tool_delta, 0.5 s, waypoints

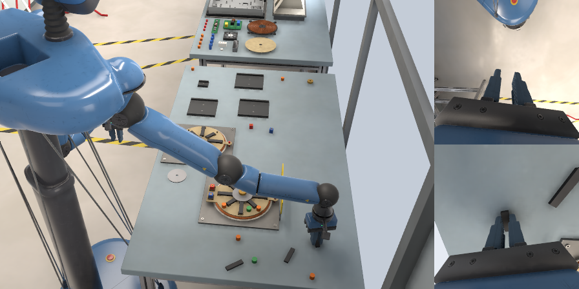R 340 1296 1013, 0 100 1, -99 0 -14, 14. L -453 1358 1633, 0 100 0, -97 0 25, 25. Base. Camera 2174, 0 65 76, 100 0 0

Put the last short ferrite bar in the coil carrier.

R407465466500501494486 L500500500 B500500500
